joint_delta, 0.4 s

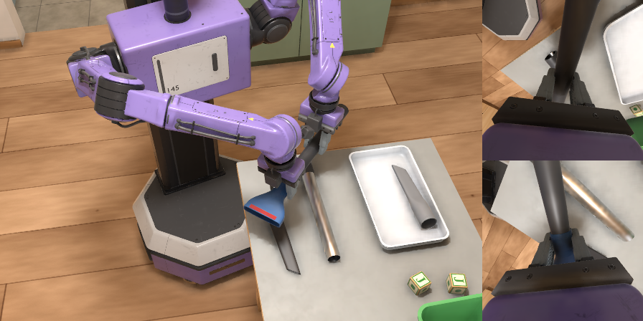R joints 118 -1 63 68 108 89 -93, 510 79 97, -7 12 -99, 83 56 1, 35. L joints 170 15 9 124 -2 -51 -26, 423 211 100, 7 -11 -99, 83 55 0, 31. Torso joints 577. Base. Camera 1190 -280 1111, -60 23 -76, 39 92 -3

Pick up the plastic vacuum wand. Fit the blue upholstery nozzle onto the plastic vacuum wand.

R502472512498501496531490 L500500500500500500500469 B500500500
